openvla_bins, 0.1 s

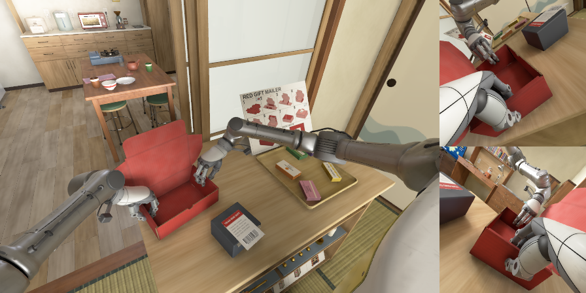R -56 137 837, -27 88 40, -72 9 -69, 13, tips 17 40 132, 26 69 136, 6 69 135, -11 45 64. L -249 237 720, -1 80 61, -80 36 -49, 4, tips 17 -40 134, 25 -61 135, 7 -60 134, -11 -47 60. Base. Camera 667, 1 -80 -60

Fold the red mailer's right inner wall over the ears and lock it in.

128 129 128 135 133 121 0 128 128 128 128 127 127 128 127 127 128 128 127 128 128 128 128 128 128 1 128 128 128 128 128 128 128 128 128 128 128 128 128 128 128
